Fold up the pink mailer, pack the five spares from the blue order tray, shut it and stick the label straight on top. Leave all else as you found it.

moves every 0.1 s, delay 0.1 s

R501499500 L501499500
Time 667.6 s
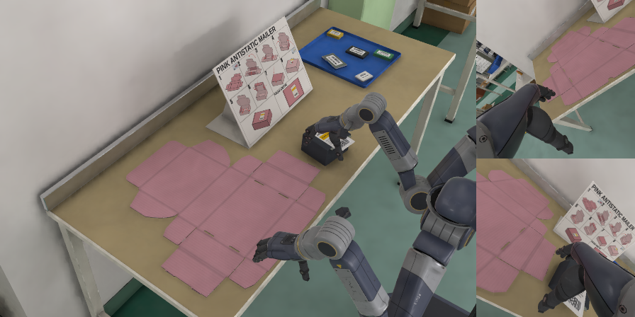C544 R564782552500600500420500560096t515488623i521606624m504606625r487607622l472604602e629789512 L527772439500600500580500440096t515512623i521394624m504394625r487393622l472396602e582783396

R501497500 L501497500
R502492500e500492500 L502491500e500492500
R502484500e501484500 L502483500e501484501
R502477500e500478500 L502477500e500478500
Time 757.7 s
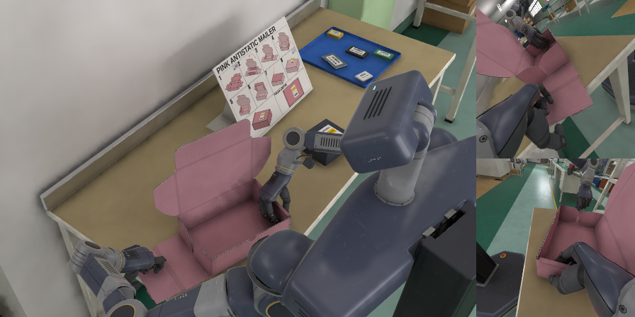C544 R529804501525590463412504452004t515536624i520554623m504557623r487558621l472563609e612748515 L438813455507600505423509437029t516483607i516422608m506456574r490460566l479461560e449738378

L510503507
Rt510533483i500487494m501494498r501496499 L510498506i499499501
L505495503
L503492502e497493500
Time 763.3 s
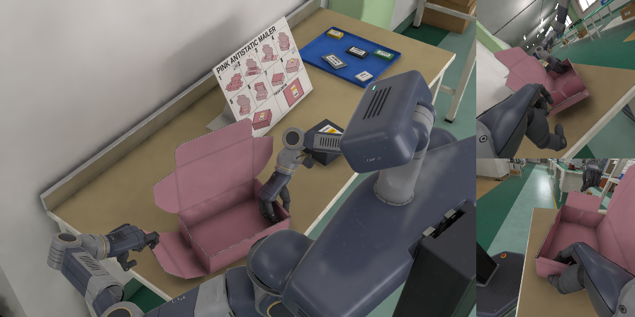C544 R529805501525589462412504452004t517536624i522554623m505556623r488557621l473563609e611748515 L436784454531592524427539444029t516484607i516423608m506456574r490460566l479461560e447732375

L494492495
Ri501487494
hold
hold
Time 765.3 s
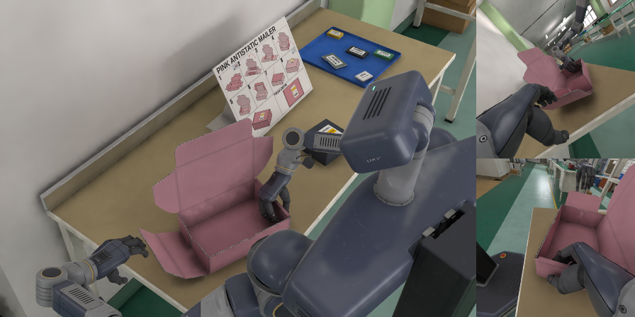C544 R529805502525589463412505452004t518536624i525553623m505556623r488557621l473563609e611748515 L433788446530587540448550431058t515488624i521418625m504414625r487412622l473418610e455741359

L507529499506494495500t500496500i500505500m500505500r500510500l500502500
L509528504507498495500t500498500i500502500m500505500r500505500l500501500
L515520509507502495500t500497500i500502500m500501500r500504500
L521510514506504495500t501486498i500508499m500504499
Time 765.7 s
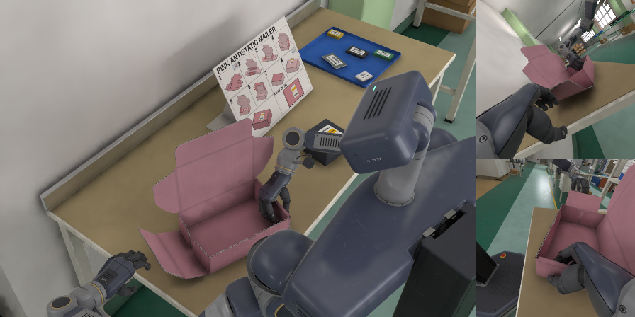C544 R529805501525589462412505452004t517536624i522554623m504556623r488557621l473563609e611748515 L437800448535579550455561435047t515484624i521423625m504421625r487421622l473421609e460751362

L525502518506505495500t500497500i500502500m500501500e503509512
L526500519506506496500t500503500i500498500m500502500e502509514
L525499519506507496500t499507501e504512519
L524497519506508495500e503511523
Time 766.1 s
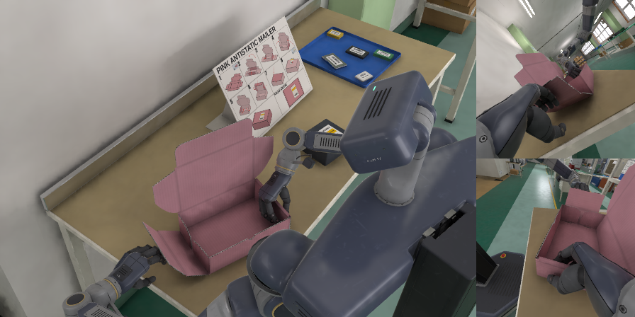C544 R529805501525589462412504452004t517536624i522554623m504556623r488557621l473563609e611748515 L449800457546571553454571446044t515482624i521424625m504424625r487423622l473421609e461756368

L523493519505509495500
L522488519505509495500
L523486519503508496500m500499501
L523486519501508499500i500498501
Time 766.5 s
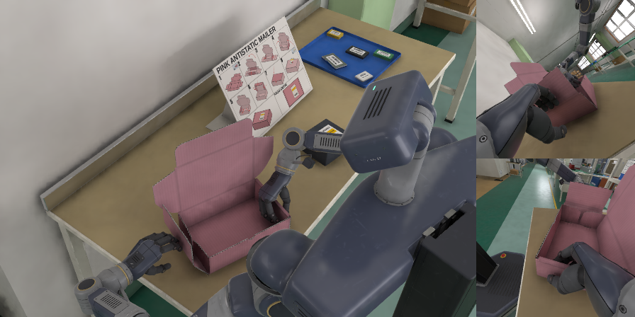C544 R529805501525589462412504452004t517536624i522554623m504556623r488557621l473563609e611748515 L459795465557564551452576457044t515483624i521425625m504423625r487423622l473421609e461757377

L523487519499508502500e493494513
L523487519496508505500i500497501e491490510
L522490517493507509500i500497500e490488507
L520496513491505513500i500496500e490486504
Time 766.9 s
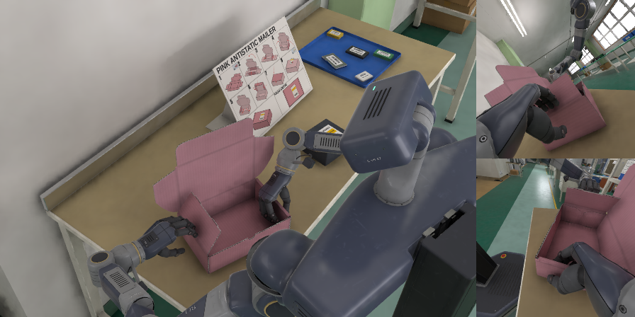C544 R530805501525589462412505452004t517536624i522554623m504556623r488557621l473563609e611748515 L467790473556573539440568457045t515483624i521424625m504423626r487423622l473421609e457754381

L517502510490503516500e490485502
L513505508490502517500i500499500m500498500e490484501
L510508506490501516500i500501500e490484502
L508511504489500516500e490483504
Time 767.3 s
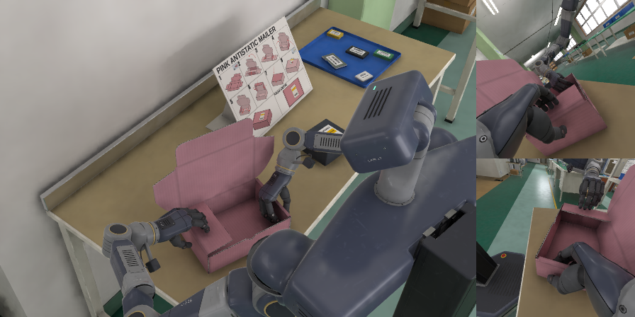C544 R530805502525589462412505452004t517536624i522554623m504556623r488557621l473563609e611748515 L471792476540588527427548451046t515483624i521422625m504423625r487423622l473421609e453747381

L507515503489499517500i500501500m500499501e491483506
L506518502489500517500m500500501e492483510
L504515501492500513500i500501500e494487510
L501507501496500507500
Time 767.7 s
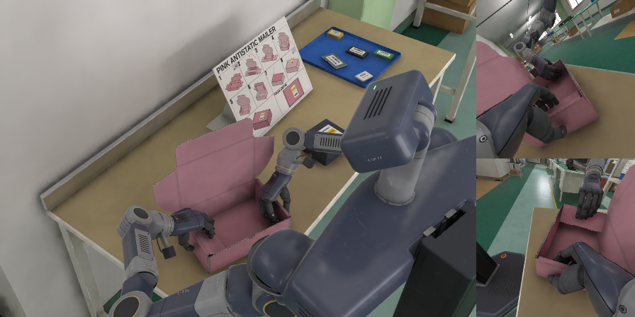C544 R530805502525589462412504452004t517536624i522554623m504556623r488557621l473563609e611748515 L473799476519597512419523446046t515483624i521422626m504422625r487423622l473421609e450740385

Lm500502500
L500500499
hold
hold
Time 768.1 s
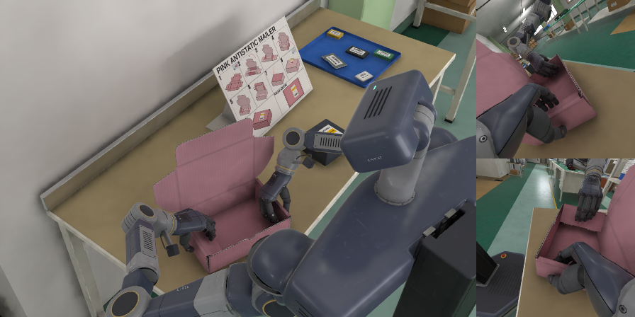C544 R530805501525589462412504452004t517536624i522554623m504556623r488557621l473563609e611748515 L473799476517598511419521446046t515483624i521422626m504422626r487423622l473421609e449739385

L502502499491499500500t500495500m500501500r500506500l500505500
Rt507533483 L503503497482498499500
L504504494479498498500t500495500r500500499l500505500
L503505491481498496500t500496500r500499499l500505500
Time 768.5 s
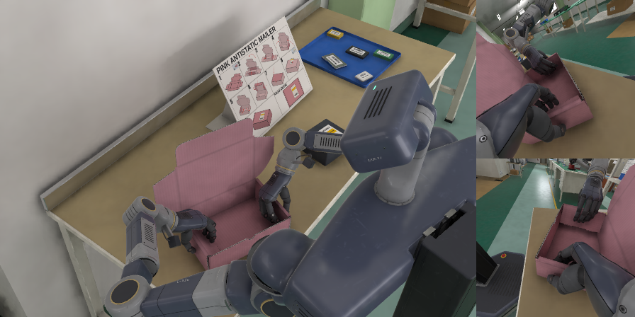C544 R530805501525589462412504452004t517536624i522554623m504556623r488557621l473563609e611748515 L474800474520598492420511441041t515479624i521423626m504423626r487425622l472426609e448735392

L502505490483499495500t500496500l500505500
L501505489485499496500t500496500r501500500l501500500e501495517
L501505489486499496500t500496500l501499500
L501505490487499496500t500496500
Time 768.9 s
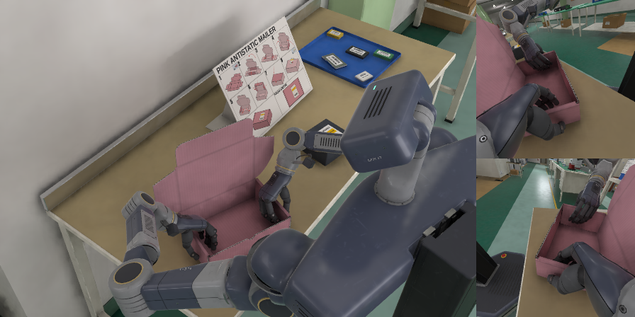C544 R530805501525589462412505452004t517536624i522554623m504556623r488557621l473563609e611748515 L475802469527592470422502438036t515474625i521423626m504423626r488423621l473425609e448734399

L501503494492499497500t500496500l499500500
Lt500496500l499500500
Lt500496500l500501500
L501501499499500500500t500497500l500501500
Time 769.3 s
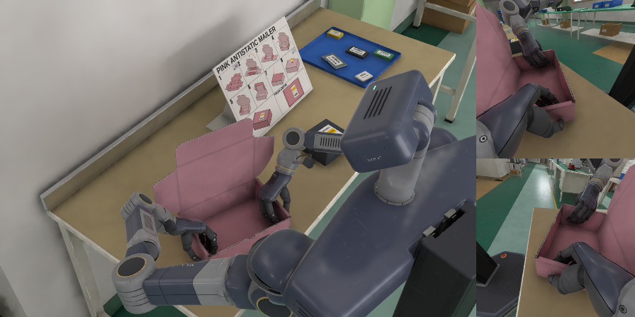C544 R530805501525589462412505452004t517536624i522554623m504556623r488557621l473563609e611748515 L475803468530588464422500437031t515469625i521423626m504423626r488423621l472423609e449734401

Lt500497500
L501500499t500496500l500501500
hold
Lt500495498i500504499m500502499
Lt502483493i500510498m500506498r500502500
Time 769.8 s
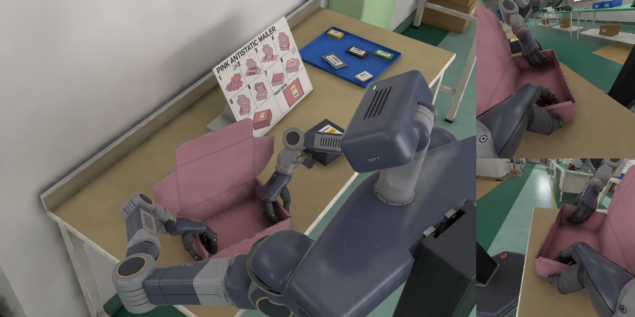C544 R530805501525589462412505452004t517536624i522554623m504556623r488557621l473563609e611748515 L475803467530588463422500437026t515466624i521426625m504424625r488422621l472422609e449734401

Lt503472487i500516497m500509498r500504500l500502500
Lt504470486i499514497m500508498l500503500
Lm500508498r500505499
Lt504471486
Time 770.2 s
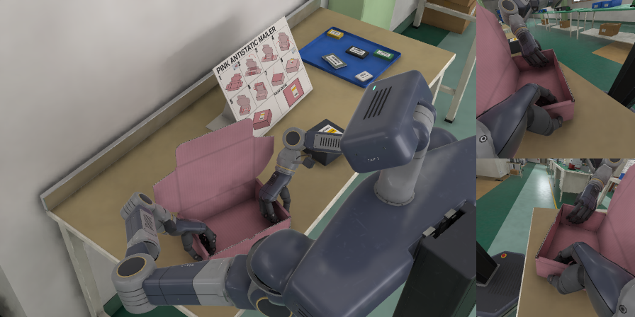C544 R530805501525589462412505452004t517536624i522554623m504556623r488557621l473563609e611748515 L475803467529588463422500438019t515463623i520431624m504427624r488423621l472423609e449734401

Ll500503500
hold
Ll500504500
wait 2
L501506500t505466482i500514496m501509498r500505499l501504500
L501512500t505464481i500515496
L500518500t505463480m500510498
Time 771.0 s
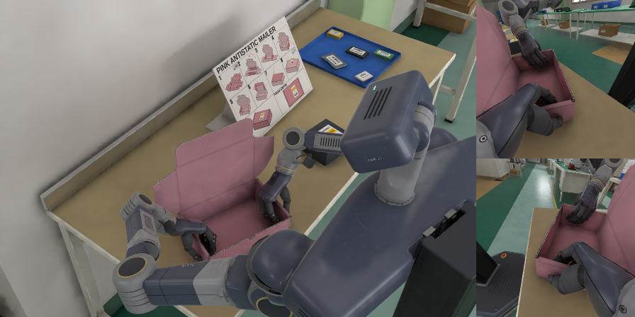C544 R530805502525589462412505452004t517536624i522554623m504556623r488557621l473563609e611748515 L475803468530588464422501438019t516463624i521432624m505427624r488424621l473423609e450735401

L500522499i499516496r500505500
L500518498
L500512498e501502501
L500508498e500500500
